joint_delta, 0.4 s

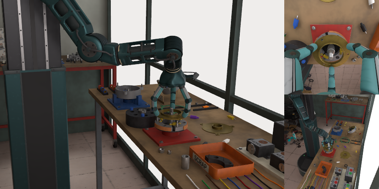R joints -57 29 71 41 -98 95, 272 420 99, 0 0 -100, 85 -53 0, 92, tips 0 -53 153, 47 27 153, -48 28 152. Torso joints 811. Base. Camera 1342 -159 480, -89 38 -26, 39 92 2

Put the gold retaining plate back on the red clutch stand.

R497501495499505496485t500513499i479488496m522488497 B500500500
